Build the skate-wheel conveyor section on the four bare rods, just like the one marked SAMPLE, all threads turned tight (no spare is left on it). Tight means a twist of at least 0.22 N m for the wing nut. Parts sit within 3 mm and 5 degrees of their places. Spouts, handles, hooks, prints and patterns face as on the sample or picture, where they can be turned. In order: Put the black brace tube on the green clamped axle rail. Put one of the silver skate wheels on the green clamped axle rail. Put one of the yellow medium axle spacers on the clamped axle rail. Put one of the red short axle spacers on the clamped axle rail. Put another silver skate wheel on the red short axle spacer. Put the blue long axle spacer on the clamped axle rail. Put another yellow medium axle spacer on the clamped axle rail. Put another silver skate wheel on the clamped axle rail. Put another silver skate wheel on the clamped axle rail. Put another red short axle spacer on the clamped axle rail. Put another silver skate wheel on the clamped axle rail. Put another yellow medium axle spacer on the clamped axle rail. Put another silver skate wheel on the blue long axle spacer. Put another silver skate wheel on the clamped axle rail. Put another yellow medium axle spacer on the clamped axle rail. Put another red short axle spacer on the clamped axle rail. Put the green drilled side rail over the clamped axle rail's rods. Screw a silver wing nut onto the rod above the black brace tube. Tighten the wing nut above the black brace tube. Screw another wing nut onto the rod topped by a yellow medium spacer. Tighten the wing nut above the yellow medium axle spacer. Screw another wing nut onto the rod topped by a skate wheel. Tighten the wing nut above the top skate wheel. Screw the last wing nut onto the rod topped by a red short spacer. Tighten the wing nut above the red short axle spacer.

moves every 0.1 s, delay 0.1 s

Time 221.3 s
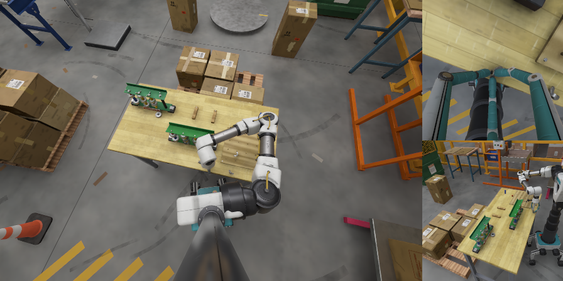C569 R492754303500600500594500466009t500488700i509505700m491505700e570678344

Rt500505500i495497500m505497500
Rt500505500
Rt500502500i497498499m503498499
Rt500506498i492495497m508496497
hold
Ri492495497m508496497
R499501498
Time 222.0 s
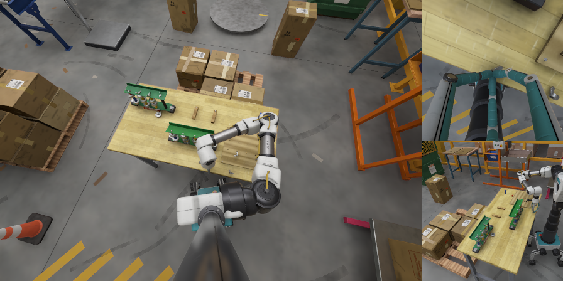C569 R492754303500600500594500466000t500494700i505503701m495503700e570678344

R499503498
R499504498
R499504499
R496504500m508496497
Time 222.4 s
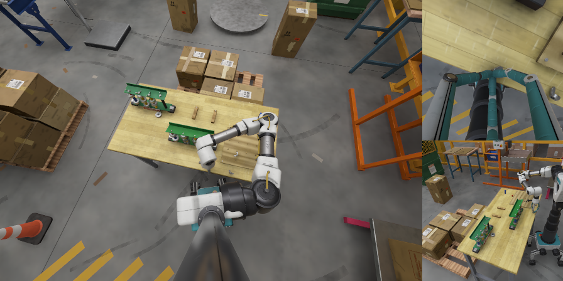C569 R492755303500600500594500466000t500494700i505502700m495502700e569678344

R494504500
R492504501
R490504502
R490504502t500505498i492497497
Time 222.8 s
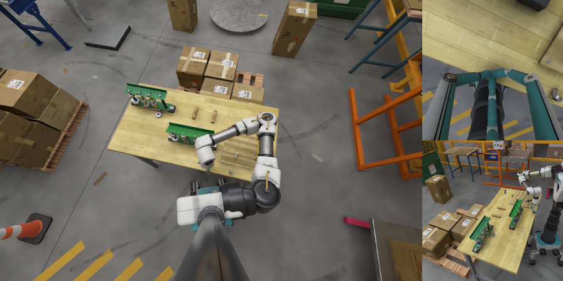C569 R490755303500600500594500466000t500494700i505502700m495502700e568678345

R489505503i493496497m508495497
R489505503m508495497
R490506504
R491507503
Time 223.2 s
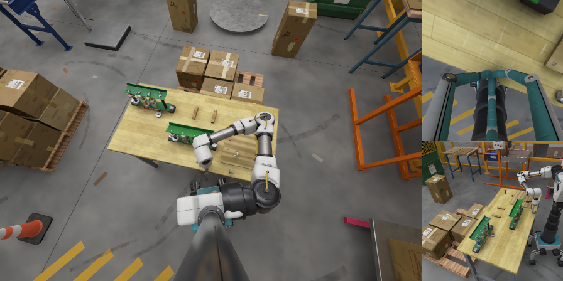C569 R487756304500600500594500466000t500493700i504501699m495501700e566679345

R492504502i493497498
R493497501
R495490501e498492503
R498485500
